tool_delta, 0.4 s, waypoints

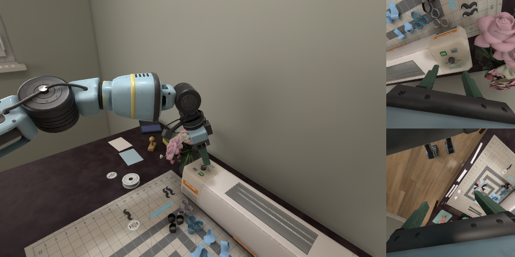R -226 145 -26, 0 100 0, 3 0 100, 110. L 59 401 543, 32 94 7, -21 0 98, 56. Camera 1333, 3 49 87, 100 -6 0

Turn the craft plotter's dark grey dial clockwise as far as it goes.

R500500500 L494500429500500500553
